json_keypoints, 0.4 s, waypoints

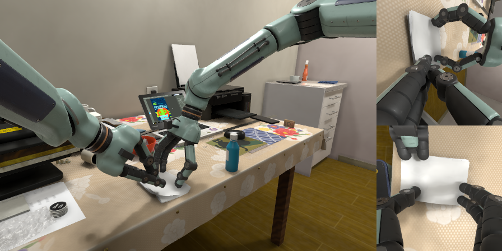R 669 -123 26, 13 39 -91, 98 -21 5, 79, tips 0 -50 177, 15 51 178, -15 51 178. L 636 -44 80, -10 -76 -64, -9 -64 76, 0, tips 0 -23 175, 15 -26 191, -15 -24 191. Camera 238 325 362, 60 -75 -29, -78 -63 1
{"right": {"points": [654.0, -169.1, 135.9, 621.1, -112.6, 23.9, 717.5, -132.9, 28.7], "thumb": [0.0, -50.4, 176.5], "index": [15.2, 50.5, 177.9], "middle": [-15.2, 50.9, 178.0]}, "left": {"points": [647.6, 47.3, 156.9, 635.2, -50.1, 87.2, 637.0, -37.3, 71.9], "thumb": [0.0, -23.3, 175.3], "index": [15.2, -25.6, 191.4], "middle": [-15.2, -24.2, 191.4]}}

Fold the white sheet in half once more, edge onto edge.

{"right": {"points": [654.0, -169.0, 138.8, 622.2, -112.8, 26.9, 715.9, -132.6, 31.4], "thumb": [0.0, -48.9, 176.6], "index": [15.2, 49.6, 177.9], "middle": [-15.2, 48.9, 178.1]}, "left": {"points": [638.5, 51.8, 127.5, 625.4, -45.7, 58.0, 627.2, -32.9, 42.7], "thumb": [0.0, -44.9, 155.6], "index": [15.2, -14.0, 190.3], "middle": [-15.2, -17.9, 190.3]}}
